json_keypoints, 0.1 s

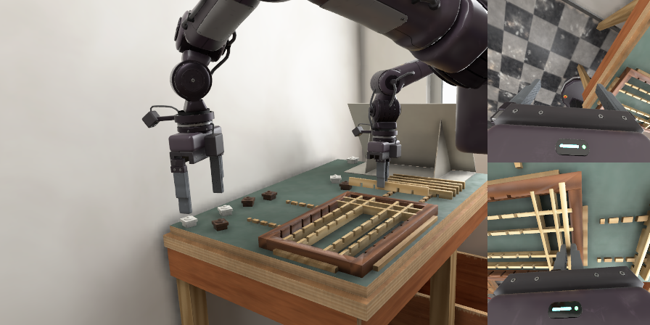R 430 -266 104, 0 10 -99, -1 -99 -10, 7. L 476 373 237, 0 0 -100, 31 -95 0, 110. Base. Camera -97 867 462, 67 -71 -22, -74 -67 -8
{"right": {"points": [430.0, -278.3, 223.0, 430.2, -252.5, 105.0, 430.0, -279.4, 102.2]}, "left": {"points": [477.0, 373.1, 356.6, 496.8, 311.2, 236.6, 456.2, 434.7, 236.6]}, "base": [0.0, 0.0, 0.000]}

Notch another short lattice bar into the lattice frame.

{"right": {"points": [432.8, -231.8, 219.2, 433.1, -205.0, 101.8, 432.9, -224.8, 99.0]}, "left": {"points": [477.1, 372.9, 356.4, 496.9, 311.1, 236.3, 456.3, 434.6, 236.4]}, "base": [-0.1, 0.2, 0.000]}
